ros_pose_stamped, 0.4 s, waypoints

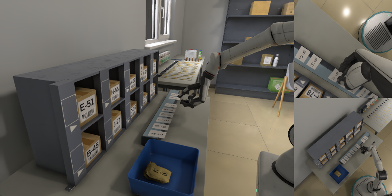R 615 -206 104, 86 20 -47, -45 -11 -88, 16, tips 21 48 176, 34 85 178, 9 85 178, -14 57 94, -30 56 85. Base. Camera 286 750 485, 48 -80 -36, -85 -52 1
pose: {position: {x: 0.6145, y: -0.2056, z: 0.1041}, orientation: {x: -0.672, y: 0.530, z: -0.321, w: 0.405}}
gripper: {position: 0.0157}
thumb: {thumb_x: 0.0215, thumb_y: 0.0480, thumb_z: 0.1764}
index: {index_x: 0.0335, index_y: 0.0847, index_z: 0.1781}
middle: {middle_x: 0.0089, middle_y: 0.0854, middle_z: 0.1777}
ring: {ring_x: -0.0137, ring_y: 0.0572, ring_z: 0.0939}
little: {little_x: -0.0299, little_y: 0.0556, little_z: 0.0850}
base: {forward: 0.0000, left: 0.0000, turn_left: 0.000}

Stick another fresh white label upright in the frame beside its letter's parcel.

pose: {position: {x: 0.6146, y: -0.2055, z: 0.0998}, orientation: {x: -0.672, y: 0.531, z: -0.321, w: 0.404}}
gripper: {position: 0.0160}
thumb: {thumb_x: 0.0214, thumb_y: 0.0480, thumb_z: 0.1764}
index: {index_x: 0.0338, index_y: 0.0852, index_z: 0.1781}
ring: {ring_x: -0.0137, ring_y: 0.0571, ring_z: 0.0939}
little: {little_x: -0.0304, little_y: 0.0555, little_z: 0.0850}
base: {forward: 0.0001, left: 0.0000, turn_left: 0.000}
